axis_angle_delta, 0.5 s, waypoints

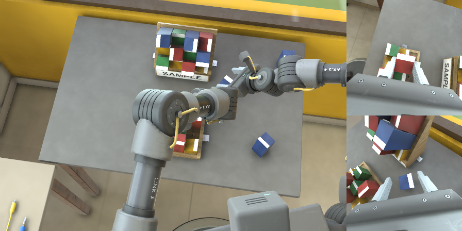R 618 -159 139, 53 37 -76, 58 -82 0, 70. L 526 74 141, 20 51 -84, 93 -37 -1, 43. Base. Camera 60 156 1366, 36 -8 -93, -23 -97 0

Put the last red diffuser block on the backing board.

right position: 0.0 0.0 0.0; rotation: -0.27 0.42 -0.87 0.1; gripper: 7.0
left position: 0.0 -0.1 -1.4; rotation: -0.02 -0.86 -0.51 0.1; gripper: 2.6
